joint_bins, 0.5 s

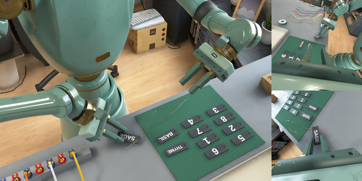R joints 26 50 -42 128 -154 65 6, 435 -133 27, 46 53 -71, 60 -78 -20, 24. L joints 49 29 -31 95 -115 100 -84, 490 71 147, -10 -85 -52, -99 11 1, 30. Torso joints 307. Camera 840 -399 744, -53 42 -74, 62 78 0

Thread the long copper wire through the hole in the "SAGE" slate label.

135 135 115 125 124 117 94 0 128 128 128 128 128 128 128 70 128
